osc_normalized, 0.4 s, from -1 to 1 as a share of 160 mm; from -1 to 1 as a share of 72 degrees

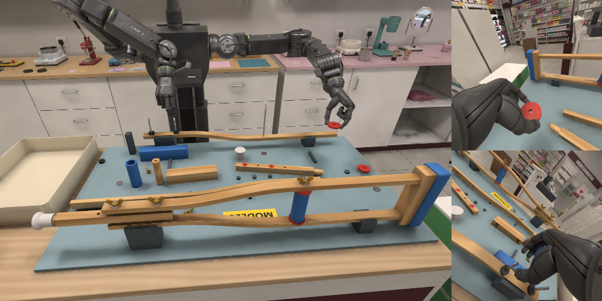R 386 -2 180, 2 2 -100, 100 0 2, 29, tips 13 18 104, 20 60 105, 5 60 105, -9 34 55, -18 33 50. L 528 522 177, 36 -35 -87, -70 -71 -1, 21, tips 13 -15 105, 13 -60 105, 5 -38 53, -9 -35 47, -18 -35 43. Base. Camera 1208 128 551, -83 5 -55, 7 100 -1

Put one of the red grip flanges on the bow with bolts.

[0.000, 0.000, 0.000, 0.000, 0.000, 0.000, 0.26, 0.000, 0.000, 0.000, 0.000, 0.000, 0.000, 0.000, 0.000, 0.000, 0.000, 0.000, 0.000, 0.000, 0.000, 0.000, -0.311, -0.413, 0.120, 0.002, 0.004, -0.217, 0.87, 0.000, 0.000, 0.000, 0.000, 0.000, 0.000, 0.000, 0.000, 0.000, 0.000, 0.000, 0.000, 0.000, 0.000, 0.000, 0.000, 0.000, 0.000]
